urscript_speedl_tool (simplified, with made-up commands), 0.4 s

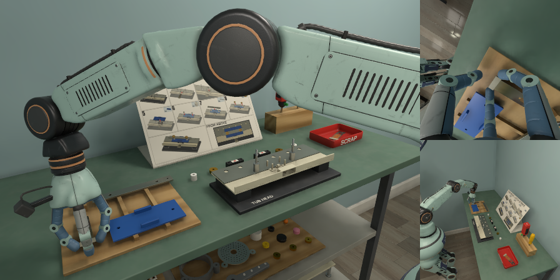R -256 392 440, 9 98 -18, -46 20 86, 34, tips 0 -24 146, 22 12 146, -22 12 147. Base. Camera 422, -2 39 92, 100 4 0

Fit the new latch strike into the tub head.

speedl(in_tool([0.000, 0.000, 0.000, 0.00, 0.00, 0.00]), a=5)
rq_move(240)
set_thumb([0.000, 0.023, -0.009])
set_index([-0.029, -0.016, -0.014])
set_middle([0.028, -0.016, -0.014])
set_base([0.000, 0.000, 0.000])
